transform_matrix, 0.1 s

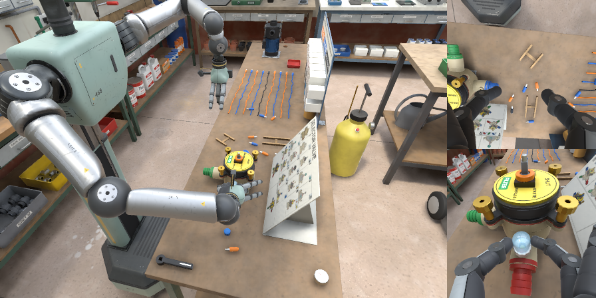R 579 -53 112, -11 86 -50, 99 12 0, 23, tips 0 -21 144, 23 99 132, 0 20 146, -23 102 130. L 454 301 284, 0 0 -100, -1 100 0, 57, tips 0 38 145, 23 -103 129, 0 -36 147, -23 -103 129. Base. Camera 725 -681 857, -21 73 -65, 97 23 -5
right matrix: -0.059 0.993 -0.107 0.579 0.496 0.122 0.860 -0.053 0.866 -0.002 -0.500 0.112; gripper: 0.023; thumb: 0.000 -0.021 0.144; index: 0.023 0.099 0.132; middle: 0.000 0.020 0.146; ring: -0.023 0.102 0.130
left matrix: -1.000 -0.005 0.004 0.454 -0.005 1.000 0.004 0.301 -0.004 0.003 -1.000 0.284; gripper: 0.057; thumb: 0.000 0.038 0.145; index: 0.023 -0.103 0.129; middle: 0.000 -0.036 0.147; ring: -0.023 -0.103 0.129
base: 0.000 0.000 0.000

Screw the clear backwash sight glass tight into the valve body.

right matrix: -0.067 0.991 -0.120 0.580 0.505 0.137 0.852 -0.054 0.860 -0.004 -0.509 0.113; gripper: 0.020; thumb: 0.000 -0.019 0.144; index: 0.023 0.101 0.130; middle: 0.000 0.015 0.145; ring: -0.023 0.101 0.130
left matrix: -1.000 -0.006 0.004 0.455 -0.006 1.000 0.003 0.302 -0.004 0.003 -1.000 0.284; ring: -0.023 -0.102 0.130
